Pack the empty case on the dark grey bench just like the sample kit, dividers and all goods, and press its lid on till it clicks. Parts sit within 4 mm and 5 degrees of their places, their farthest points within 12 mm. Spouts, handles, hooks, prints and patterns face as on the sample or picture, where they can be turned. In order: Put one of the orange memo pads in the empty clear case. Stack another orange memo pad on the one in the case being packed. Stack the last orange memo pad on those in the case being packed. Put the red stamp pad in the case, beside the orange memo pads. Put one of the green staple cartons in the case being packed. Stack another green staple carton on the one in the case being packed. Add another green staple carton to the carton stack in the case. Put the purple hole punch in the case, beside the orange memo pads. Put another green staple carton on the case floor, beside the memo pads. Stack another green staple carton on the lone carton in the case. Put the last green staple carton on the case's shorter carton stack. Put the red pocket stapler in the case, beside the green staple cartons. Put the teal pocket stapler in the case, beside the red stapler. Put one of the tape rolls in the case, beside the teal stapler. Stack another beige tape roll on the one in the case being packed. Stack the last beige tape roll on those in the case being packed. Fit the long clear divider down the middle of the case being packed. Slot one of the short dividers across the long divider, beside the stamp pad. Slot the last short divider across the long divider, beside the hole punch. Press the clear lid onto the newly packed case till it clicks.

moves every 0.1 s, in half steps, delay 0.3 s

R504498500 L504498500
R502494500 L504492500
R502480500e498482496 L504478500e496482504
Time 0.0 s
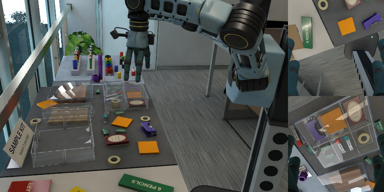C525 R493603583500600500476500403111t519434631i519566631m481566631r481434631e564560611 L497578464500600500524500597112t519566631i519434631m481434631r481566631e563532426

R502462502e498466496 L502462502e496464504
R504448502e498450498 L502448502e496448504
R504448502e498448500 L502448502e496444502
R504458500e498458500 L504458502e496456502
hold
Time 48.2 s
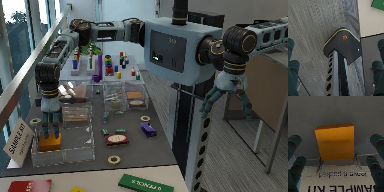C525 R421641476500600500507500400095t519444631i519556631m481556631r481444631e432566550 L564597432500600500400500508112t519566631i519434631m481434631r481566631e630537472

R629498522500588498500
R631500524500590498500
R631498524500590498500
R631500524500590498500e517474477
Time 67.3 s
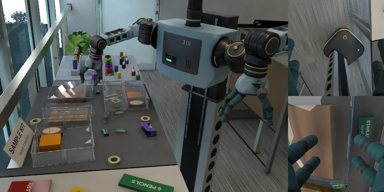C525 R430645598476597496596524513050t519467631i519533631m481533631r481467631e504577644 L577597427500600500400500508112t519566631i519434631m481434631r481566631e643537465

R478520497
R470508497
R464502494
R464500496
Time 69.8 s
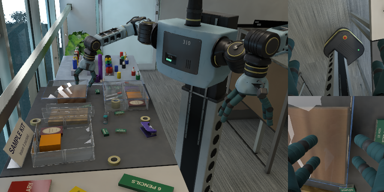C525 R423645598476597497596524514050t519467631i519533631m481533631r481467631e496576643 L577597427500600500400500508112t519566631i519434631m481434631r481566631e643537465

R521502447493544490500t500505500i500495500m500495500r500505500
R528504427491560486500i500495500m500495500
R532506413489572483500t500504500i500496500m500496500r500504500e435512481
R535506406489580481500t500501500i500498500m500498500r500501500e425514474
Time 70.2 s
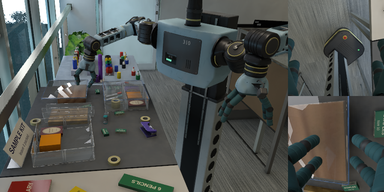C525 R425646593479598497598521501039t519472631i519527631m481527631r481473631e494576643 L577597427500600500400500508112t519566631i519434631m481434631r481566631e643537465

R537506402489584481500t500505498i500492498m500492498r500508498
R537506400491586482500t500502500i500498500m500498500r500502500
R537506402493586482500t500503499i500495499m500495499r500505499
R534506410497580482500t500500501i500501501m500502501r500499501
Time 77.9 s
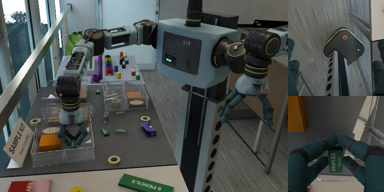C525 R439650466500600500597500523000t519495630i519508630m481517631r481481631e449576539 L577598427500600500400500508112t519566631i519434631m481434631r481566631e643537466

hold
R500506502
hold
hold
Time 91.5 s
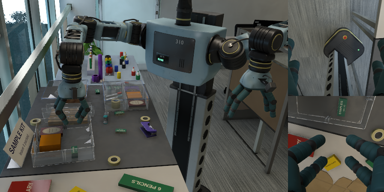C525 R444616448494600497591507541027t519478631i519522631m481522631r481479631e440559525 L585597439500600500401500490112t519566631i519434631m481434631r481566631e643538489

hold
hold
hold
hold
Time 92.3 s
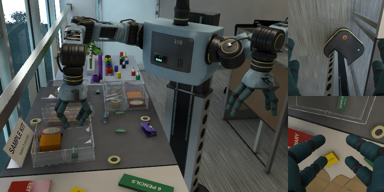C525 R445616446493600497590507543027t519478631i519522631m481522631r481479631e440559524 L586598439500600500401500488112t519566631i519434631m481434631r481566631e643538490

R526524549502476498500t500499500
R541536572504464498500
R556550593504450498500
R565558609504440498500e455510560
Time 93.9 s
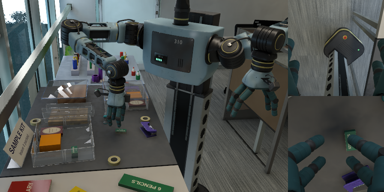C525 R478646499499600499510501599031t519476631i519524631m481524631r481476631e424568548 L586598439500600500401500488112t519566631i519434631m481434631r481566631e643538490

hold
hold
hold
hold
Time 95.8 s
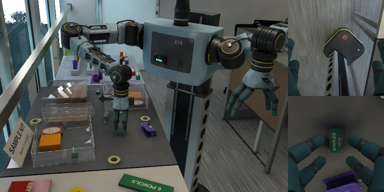C525 R480654503500600500501500600031t519476631i519524631m481524631r481476631e424572547 L586597439500600500401500488112t519566631i519434631m481434631r481566631e643538490

hold
hold
hold
hold
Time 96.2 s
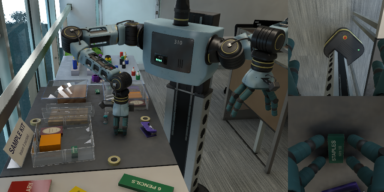C525 R480659503500600500501500600031t519476631i519524631m481524631r481476631e424575546 L586598439500600500401500488112t519566631i519434631m481434631r481566631e643538490

Rt500505500i500496500m500496500r500504500
hold
Rt500505500i500496500m500496500r500504500
Rt500505500i500496500m500496500r500504500
Rt500505500i500496500m500496500r500504500
Rt500501500i500501500m500496500r500504500
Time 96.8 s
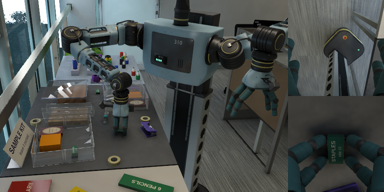C525 R480659503500600500501500600024t519481631i519521631m481521631r481479631e424575546 L586598439500600500401500488112t519566631i519434631m481434631r481566631e643538490

Rt500501499i500499500m500500501r500499500
Rt500506498i500492498m500494498r500506498
Rt500510496i500485495m500487495r500513495
Rt500513495i500481492m500482492r500518493
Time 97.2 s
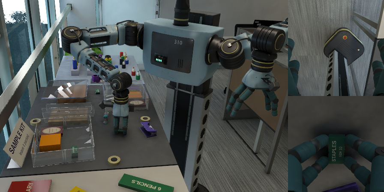C525 R480659503500600500501500600021t519483632i519520631m481518631r481481631e424575546 L586598439500600500401500488112t519566631i519434631m481434631r481566631e643538490

R500494502r500516494
R500484502i500482493
R500464502
R500440502
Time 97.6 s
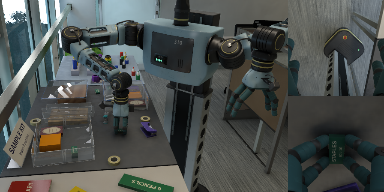C525 R480659503500600500501500600017t519485631i519518631m481517631r481483630e424575546 L586598439500600500401500488112t519566631i519434631m481434631r481566631e643538490

R498422500500502500500
R494414496500506500500e495456516
R485424485500514500500e495458516
R471442473500526500500
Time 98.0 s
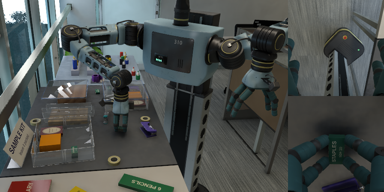C525 R480653503500600500502500600017t519485631i519518631m481517630r481483630e424571548 L586598439500600500401500488112t519566631i519434631m481434631r481566631e643538490

R456464458502540500500
R443482441500554500500
R429492428500566500500
R422498418500574500500
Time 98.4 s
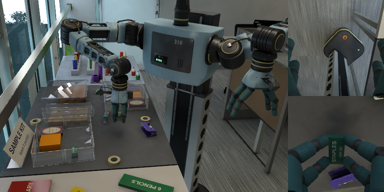C525 R478642500500600500510500599017t519485631i519518631m481517630r481483630e423566550 L586598439500600500401500488112t519566631i519434631m481434631r481566631e643538490

R416498412500580500500e509500474
R412500410500584500500
R410500407498584502500
R410500407498586502500
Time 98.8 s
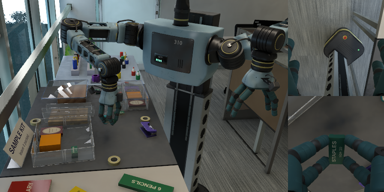C525 R467641489500600500544499590017t519485631i519518631m481517630r481483630e424567548 L586597439500600500401500488112t519566631i519434631m481434631r481566631e643538490

R414500412498582502500
R422500420498574502500
R435506433498562502500
R449514447498550502500e522508459
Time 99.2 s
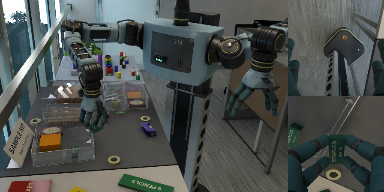C525 R453641474501600501579499561017t519485631i519518631m481517630r481483630e426568542 L586598439500600500401500488112t519566631i519434631m481434631r481566631e643538490

R464524462498536502500e518514469
R477532479498522502500e513514477
R489530489
R494520498
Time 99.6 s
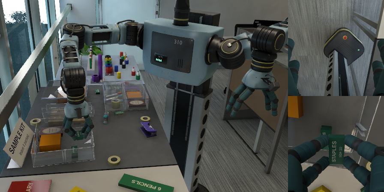C525 R443642463501600501595499531017t519485631i519518631m481517630r481483630e429569536 L586597439500600500401500488112t519566631i519434631m481434631r481566631e643538490

hold
hold
hold
hold
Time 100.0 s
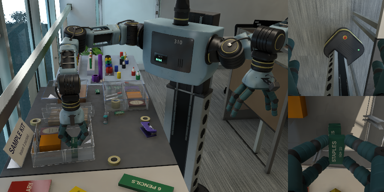C525 R441646461500600500597500524017t519485631i519518631m481517630r481483630e430571534 L586598439500600500401500488112t519566631i519434631m481434631r481566631e643538490

R500506502500498500500
R498514502500496500500
R498524502500494500500
R498530502
R500530502
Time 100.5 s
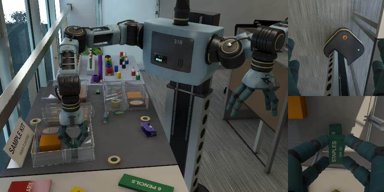C525 R440647461500600500597500525017t519485631i519518631m481517630r481483630e430572534 L586598439500600500401500488112t519566631i519434631m481434631r481566631e643538490

R500524504
hold
hold
Rt500511496
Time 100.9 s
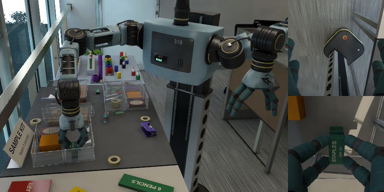C525 R440652461500600500596500527017t519485631i519518631m481517630r481483630e431574534 L586598439500600500401500488112t519566631i519434631m481434631r481566631e643538490

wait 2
Rt500505498i500491497m500491497r500508497
Rt500501500i500501500m500501500r500501500
Rt500498500i500502500m500502500r500498500
Rt500496500i500504500m500504500r500496500
Rt500488500i500510500m500510500r500489500
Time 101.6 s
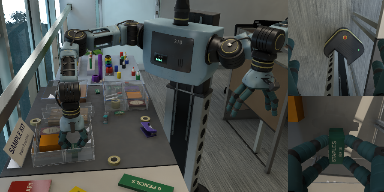C525 R440653461500600500596500527018t519484631i519519631m481517631r481482630e431575534 L586598439500600500401500488112t519566631i519434631m481434631r481566631e643538490

Rt500476500i500522500m500522500r500477500
Rt500469500i500530500m500531500r500469500
Ri500523500m500524500r500476500
Rm500515500
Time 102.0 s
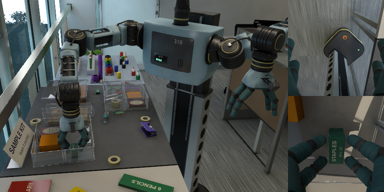C525 R440653461500600500596500527041t519472631i519529631m481527631r481472631e431575534 L586598439500600500401500488112t519566631i519434631m481434631r481566631e643538490

Rr500494500
hold
hold
hold
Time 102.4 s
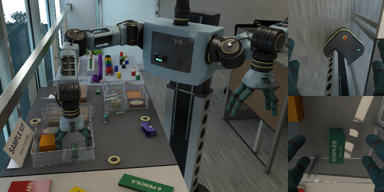C525 R440653461500600500596500527086t519448631i519551631m481551631r481449631e431575534 L586598439500600500401500488112t519566631i519434631m481434631r481566631e643538490

hold
R500500502500500498500
R500498502500500492500
R500498504503500484500
R498496504507500472500
R498496506510500462500
R500496504512500457500
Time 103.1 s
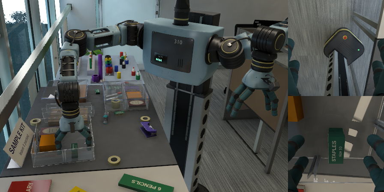C525 R440653461503600501596497527087t519448631i519551631m481552631r481448631e431575534 L586598439500600500401500488112t519566631i519434631m481434631r481566631e643538490

R504498504512500453500
R508498504510500450500
R512498507510500452500
R514498507510500454500
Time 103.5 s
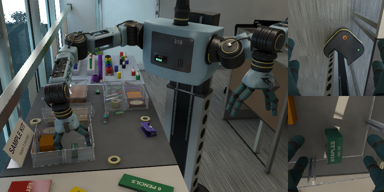C525 R441652461525597507593474526087t519448631i519551631m481552631r481448631e433579532 L586597439500600500401500488112t519566631i519434631m481434631r481566631e643538490

R516498507508500460500
R516498507506500468500
R518500507503500480500
R520500507502500490500
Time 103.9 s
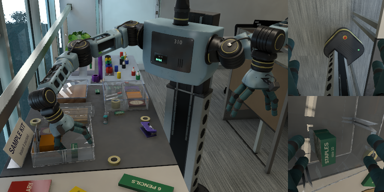C525 R443652462548587512584451524087t519448631i519551631m481552631r481448631e438585527 L586597439500600500401500488112t519566631i519434631m481434631r481566631e643538490

R524500507
R530500509
R534500510
R535500512e481492517
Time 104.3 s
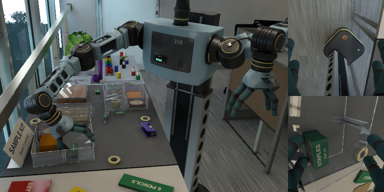C525 R446652463555582513579443523087t519448631i519551631m481552631r481448631e439587526 L586598439500600500401500488112t519566631i519434631m481434631r481566631e643538490

R535500512e485496515
R535500512500500498500t500500501e487496513
R528500509
R518500507
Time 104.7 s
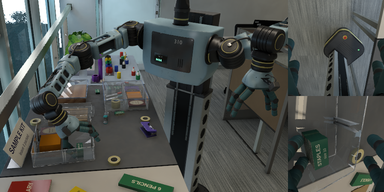C525 R451652464555583513579444523087t519448631i519551631m481552631r481448631e436586529 L586598439500600500401500488112t519566631i519434631m481434631r481566631e643538490

hold
hold
hold
R496496502
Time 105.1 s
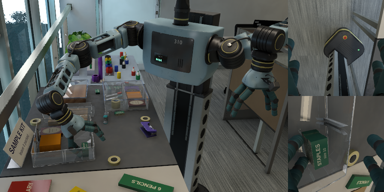C525 R455651464555582514579443523087t519448631i519551631m481552631r481448631e435586530 L586597439500600500401500488112t519566631i519434631m481434631r481566631e643538490

R492488502500500500500
R490474500498500504500
R490458500495500512500
R492446502495500520500
R494442502493500528500
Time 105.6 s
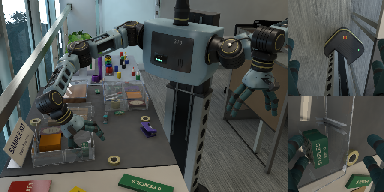C525 R454650464555583514579444523087t519448632i519551631m481552631r481448631e435585530 L586598439500600500401500488112t519566631i519434631m481434631r481566631e643538490

R498448502490500538500
R502458502488500543500
R504466504488500545500e485446515
R506474504490502542500
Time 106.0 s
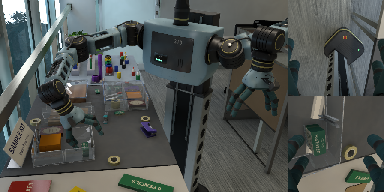C525 R452642464543590510586456525087t519448632i519551631m481552631r481448631e431579534 L586597439500600500401500488112t519566631i519434631m481434631r481566631e643538490

R513482511494506534500
R521490517497514528500
R537498530499524520500
R550504541501536512500
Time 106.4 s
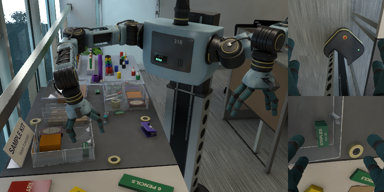C525 R453638464521598505594478526087t519448632i519551631m481552631r481448631e429571536 L586597439500600500401500488112t519566631i519434631m481434631r481566631e643538490

R569510553504550508500
R585516564506562508500e493488514
R598520575508570508500e498486506
R604522579508574508500e502488498
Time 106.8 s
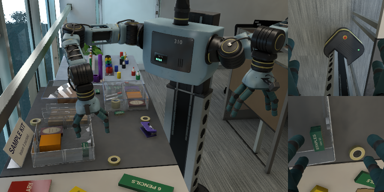C525 R460638469512599502599488509087t519448632i519551631m481552631r481448631e428568539 L586598439500600500401500488112t519566631i519434631m481434631r481566631e643538490

R608522581506576506500e504494492
R608522583506578506500e509496484
R608522581504578506500e515498473
R608522583504578506500
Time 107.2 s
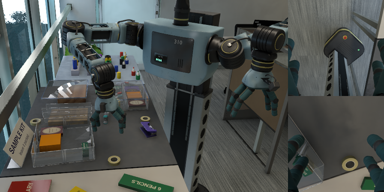C525 R475642480507600502595493471087t519448632i519551631m481552631r481448631e428566539 L586598439500600500401500488112t519566631i519434631m481434631r481566631e643538490

R608522581502578506500
R606522581502578506500
R598520575500572506500
R587518566500564504500
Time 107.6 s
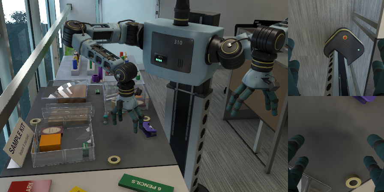C525 R492645493504600501575498434087t519448632i519551631m481552631r481448631e431566534 L586597439500600500401500488112t519566631i519434631m481434631r481566631e643538490

R566512551500548502500
R546508536500534502500
R525504523500520500500
R511502513
